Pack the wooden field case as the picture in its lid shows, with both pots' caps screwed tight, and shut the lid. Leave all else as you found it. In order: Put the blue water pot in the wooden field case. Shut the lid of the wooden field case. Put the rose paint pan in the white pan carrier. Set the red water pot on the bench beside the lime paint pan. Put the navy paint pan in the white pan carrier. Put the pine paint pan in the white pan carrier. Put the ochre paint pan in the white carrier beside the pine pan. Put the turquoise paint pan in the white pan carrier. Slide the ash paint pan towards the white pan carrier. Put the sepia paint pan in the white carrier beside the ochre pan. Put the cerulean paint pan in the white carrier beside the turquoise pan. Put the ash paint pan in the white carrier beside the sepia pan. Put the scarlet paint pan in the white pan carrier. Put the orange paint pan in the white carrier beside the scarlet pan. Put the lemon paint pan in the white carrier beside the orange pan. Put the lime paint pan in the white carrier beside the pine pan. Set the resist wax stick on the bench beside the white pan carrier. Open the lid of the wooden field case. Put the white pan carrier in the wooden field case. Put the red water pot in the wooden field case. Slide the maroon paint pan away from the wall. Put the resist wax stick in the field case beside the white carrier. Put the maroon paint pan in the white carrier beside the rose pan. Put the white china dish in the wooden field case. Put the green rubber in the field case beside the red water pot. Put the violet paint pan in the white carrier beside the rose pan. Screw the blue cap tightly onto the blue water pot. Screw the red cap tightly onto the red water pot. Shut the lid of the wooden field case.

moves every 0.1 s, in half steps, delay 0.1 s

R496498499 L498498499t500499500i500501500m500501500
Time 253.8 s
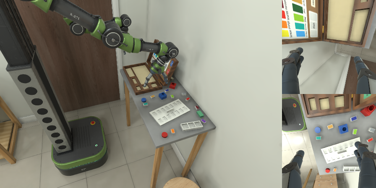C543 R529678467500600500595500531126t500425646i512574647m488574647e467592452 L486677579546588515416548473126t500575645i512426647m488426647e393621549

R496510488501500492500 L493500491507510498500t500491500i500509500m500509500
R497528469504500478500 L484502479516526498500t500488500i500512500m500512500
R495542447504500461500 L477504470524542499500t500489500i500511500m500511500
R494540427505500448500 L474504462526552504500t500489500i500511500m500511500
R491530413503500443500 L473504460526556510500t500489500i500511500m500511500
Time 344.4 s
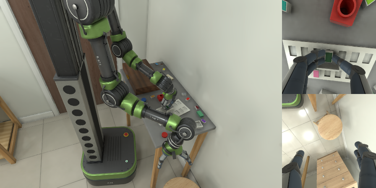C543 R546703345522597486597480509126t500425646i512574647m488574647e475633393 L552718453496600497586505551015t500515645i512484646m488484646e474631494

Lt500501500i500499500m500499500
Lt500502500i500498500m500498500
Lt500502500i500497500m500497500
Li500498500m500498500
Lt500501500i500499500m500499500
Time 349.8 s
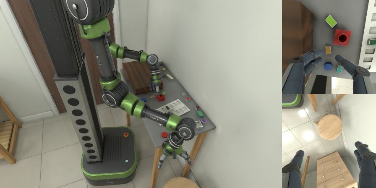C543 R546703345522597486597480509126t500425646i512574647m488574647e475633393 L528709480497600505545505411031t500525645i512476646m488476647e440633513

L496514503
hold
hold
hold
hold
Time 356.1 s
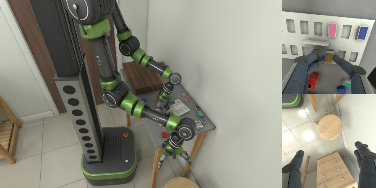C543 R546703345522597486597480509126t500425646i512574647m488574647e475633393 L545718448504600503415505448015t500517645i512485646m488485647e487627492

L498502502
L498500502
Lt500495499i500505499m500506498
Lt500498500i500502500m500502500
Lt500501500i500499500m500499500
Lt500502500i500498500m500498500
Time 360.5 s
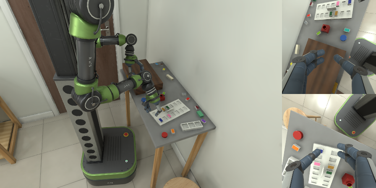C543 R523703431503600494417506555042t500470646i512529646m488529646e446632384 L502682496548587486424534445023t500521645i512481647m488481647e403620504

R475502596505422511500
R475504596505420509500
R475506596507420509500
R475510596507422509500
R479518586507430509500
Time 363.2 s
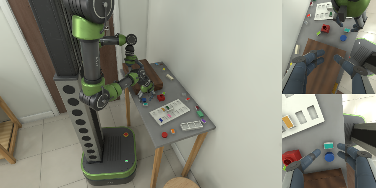C543 R515711461496600499404496472042t500470646i512529646m488529646e454633387 L502682496548587486424534445023t500521645i512481647m488481647e404620504

R500544502
R500546502t500505500i500496500m500496500
R500536500t500511500i500489500m500489500
R500522500t500504499i500498500m500498500
R498510500t500502500i500498500m500498500
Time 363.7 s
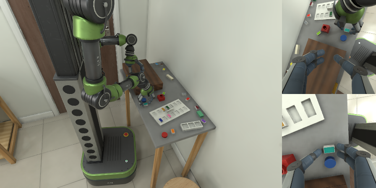C543 R515720461496600499404496472029t500476646i512523647m488523647e455634390 L502682496548587486424534445023t500521645i512481647m488481647e404620504

Rt500501500
Rt500505499i500496499m500496499
Rt500508498i500494499m500494499
Rt500509497i500493498m500493498
hold
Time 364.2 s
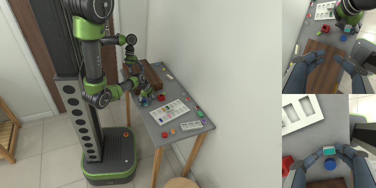C543 R515720461496600499404496472025t500479645i512522646m488522646e455634390 L502682496548587486424534445023t500521645i512481647m488481647e404620504

hold
R510476499500506500500t500507498
R522452499500516500500
R552444501500536498500
R578454502500556498500
R598468503500570498500
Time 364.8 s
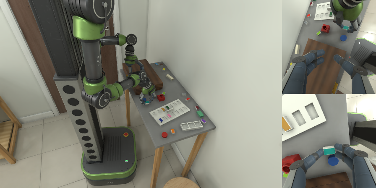C543 R520714461496600500401496485025t500479645i512522646m488522646e457634393 L502682496548587486424534445023t500521645i512481647m488481647e404620504

R607480502498576500500
R609488500498578500500
R609494500498578500500
R609496500498578498500
R607496500498578498500
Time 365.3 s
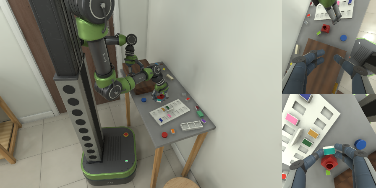C543 R542710462496600502408496539025t500479645i512522646m488522646e472633409 L502682496548587486424534445023t500521645i512481647m488481647e403620504

R607496502500578498500
R603496502500576500500
R587502499500562500500
R565506499500546500500
R534510499500526500500
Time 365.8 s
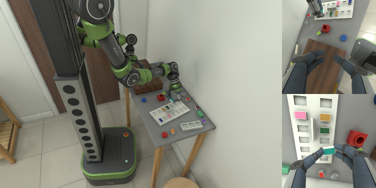C543 R564711462498600503441496581025t500479645i512522646m488522646e492626424 L502682496548587486424534445023t500521645i512481647m488481647e403620504

R514508500
hold
hold
hold
hold
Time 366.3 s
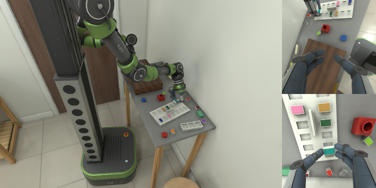C543 R567712462498600504448496585025t500479645i512522646m488522646e495624426 L502682496548587486424534445023t500521645i512481647m488481647e403620504

hold
hold
hold
hold
hold
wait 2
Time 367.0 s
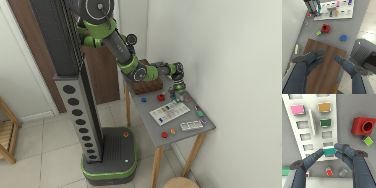C543 R567712462498600504448496585025t500479645i512522646m488522646e495624426 L502682496548587486424534445023t500521645i512481647m488481647e403620504

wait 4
R498510498500504500500
R501520496
R501528496500504500500
R498528498
R498522500
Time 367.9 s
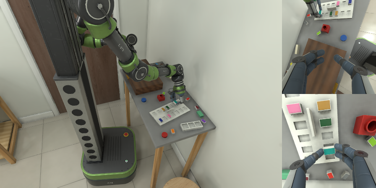C543 R567716462498600503450496586025t500479645i512522646m488522646e498623427 L502682496548587486424534445023t500521645i512481647m488481647e404620504

R498514500
hold
hold
hold
Rt500505499i500495499m500495499
Rt500502500i500498500m500498500
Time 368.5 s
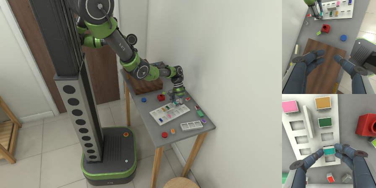C543 R567718462498600504450496586025t500479645i512522646m488522646e499622428 L502682496548587486424534445023t500521645i512481647m488481647e403620504

Rt500499500i500501500m500501500
Rt500498500i500502500m500502500
Ri500502500m500502500
hold
Rt500499500
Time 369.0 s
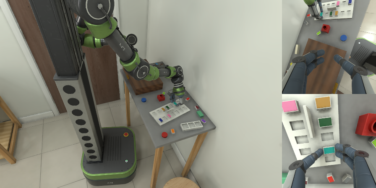C543 R567718462498600504450496586030t500477645i512524646m488524646e499622428 L502682496548587486424534445023t500521645i512481647m488481647e403620504

Rt500498500
Rt500498500m500501500
Rt500498500
Ri500501500
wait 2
R495478493500500498500 L525504495508512497500t500504500i500495500m500495500
R488456482501498496500 L554512491517528496500
R469442458501494492500 L589520486527546494500
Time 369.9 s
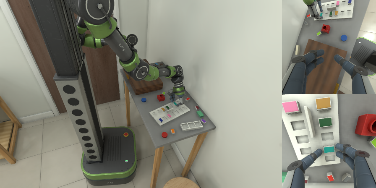C543 R567715461499600504449496586033t500474645i512525646m488525646e496624426 L506683496548587487421537451029t500523645i512477647m488477647e407622507

R450440433502490486500 L609524482533556492500t500502500
R433444410502486482500 L624526478536562491500
R427450399503486480500 L628526477538564491500
R423456395501484478500 L628526477540566491500
R423460395501484478500 L630526479540566491500
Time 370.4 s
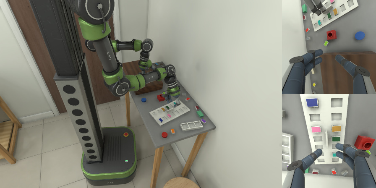C543 R555704444511599506442502581033t500474645i512525646m488525646e470634405 L531689492548587487412548500032t500525645i512476647m488476647e435633513

R425462399499484478500 L630526479539566493500
R430464406499486480500 L630526481537566493500
R444472424500488484500 L628528481537566493500
R459480444500492488500 L628528481538566491500
R476488469 L628530481540566491500
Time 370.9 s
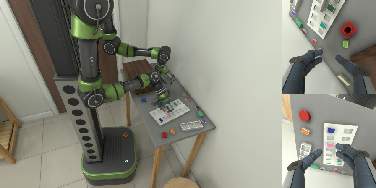C543 R542697426523597508435510575033t500474645i512525646m488525646e446632389 L559695488547588488429545554032t500525645i512476647m488476647e463634507

R488494486 L628532481540568491500
L625536482538566491500
L617540483535562493500
L591544486527548494500
L560546490519532496500
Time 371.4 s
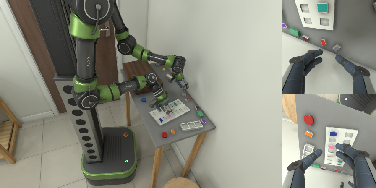C543 R541697424524597507434511575033t500474645i512525646m488525646e443632388 L586703484546588490465528589032t500525645i512476647m488476647e486628499

L527536495508516497500
L508524499
L500512502
L500508502
hold
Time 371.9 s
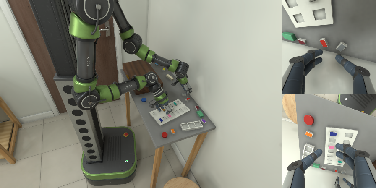C543 R541697424524597507434511575033t500474645i512525646m488525646e443632388 L589709483546588490472525593032t500525645i512476647m488476647e491625497

hold
hold
hold
R498498500500500498500
hold
L496498501
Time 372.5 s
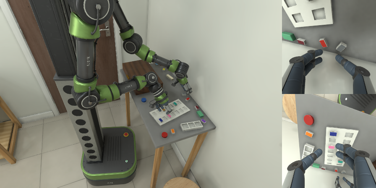C543 R541697424525597507434511575033t500474645i512525646m488525646e443632388 L590709484546588490472525592032t500525645i512476647m488476647e491625497

hold
L496498501
hold
hold
L498512502
L498526502
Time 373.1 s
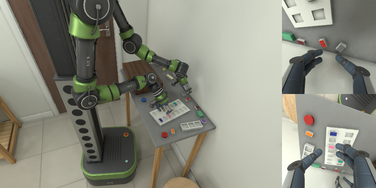C543 R541697424525597508434511575033t500474645i512525646m488525646e443632388 L589710484546588490472525592032t500525645i512476647m488476647e491626497

L500536502
L498536502
L498526500
L496516499
L486508496
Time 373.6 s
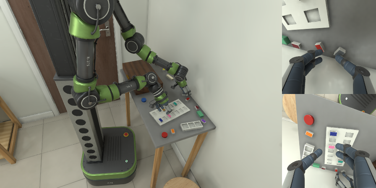C543 R541697424525597508434511575033t500474645i512525646m488525646e443632388 L589716484547588490472525592031t500524645i512476647m488476647e495624496

L474506495
L465506491
L459506489t500503501
L457506486t500504502
L455506486
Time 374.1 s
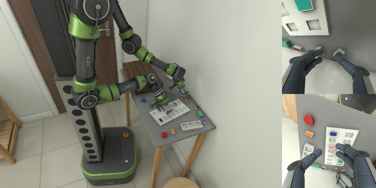C543 R541697424525597508434511575033t500474645i512525646m488525646e443632388 L584716482547588490472525593030t500523645i512476647m488476647e489627497

L457506488t500505502
L461506489
L473506492t500506501
hold
Lt500506501
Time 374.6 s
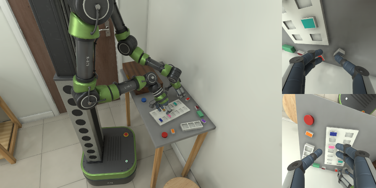C543 R541697424525597508434511575033t500474645i512525646m488525646e443632388 L578716480547588491472525593031t500524645i512476647m488476647e483629498

L492506501
Lt500506502
hold
L493496509
L491476523
L485464554t500506501
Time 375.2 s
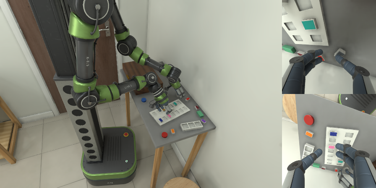C543 R541697424525597508434511575033t500474645i512525646m488525646e443632388 L577715481546588490472525593035t500528647i512476647m488476647e481629499

L478458590t500501500
L470468619t500497499
L468478633t500495499
L468486637
R498500500 L469492639
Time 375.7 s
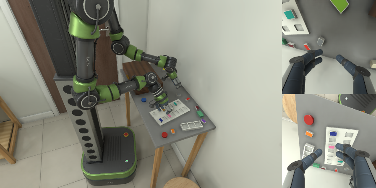C543 R541696424525597508434511575033t500474645i512525646m488525646e443632388 L572708504546588489472526592033t500526646i512476647m488476647e469633507

L469494639
L467496639
L467496639
L467494639
L467494639
